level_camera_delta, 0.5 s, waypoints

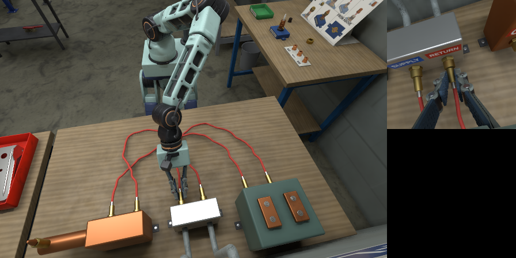R -56 667 200, 10 85 -52, -98 0 -18, 15. Base. Camera 1592, -1 82 57, 100 2 0

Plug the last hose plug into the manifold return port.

R501501497500500500485 B500500500
